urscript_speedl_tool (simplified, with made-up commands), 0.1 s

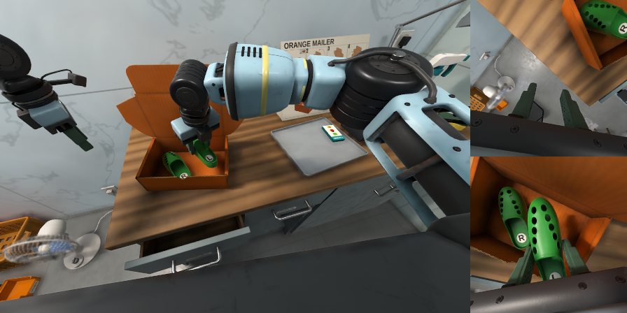R -110 349 335, -13 98 16, 77 -1 64, 45. L -411 299 305, 1 100 1, 73 0 -69, 40. Base. Head -8 50. Camera 482, 0 77 64, 100 0 0

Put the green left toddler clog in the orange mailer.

right: speedl(in_tool([0.020, 0.029, 0.096, 0.00, 0.00, 0.00]), a=5)
right: rq_move(163)
left: speedl(in_tool([0.000, 0.000, 0.000, 0.00, 0.00, 0.00]), a=5)
left: rq_move(161)
set_base([0.000, 0.000, 0.00])
set_head([0.00, 0.00])
